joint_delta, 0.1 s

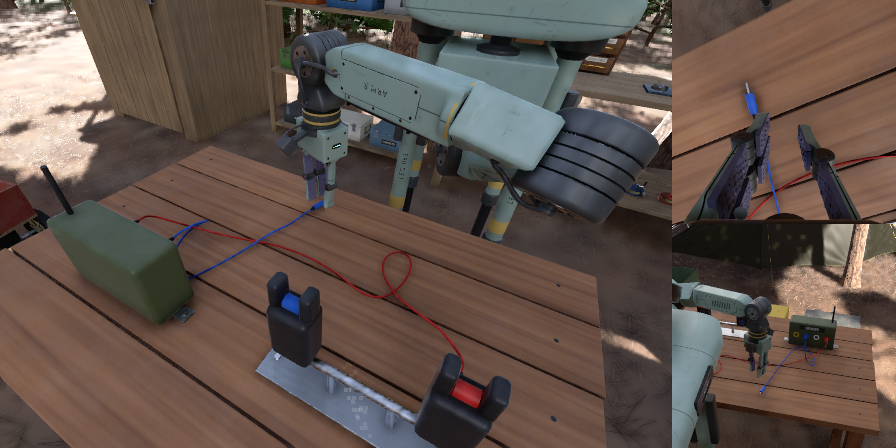R joints -21 112 66 130 56 93 -83, 418 -246 69, -3 1 -100, 52 86 0, 30. Torso joints 551. Base. Camera 915 -39 434, -73 -26 -63, -36 93 4

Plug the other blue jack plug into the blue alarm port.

R563494513498510490353500 T501
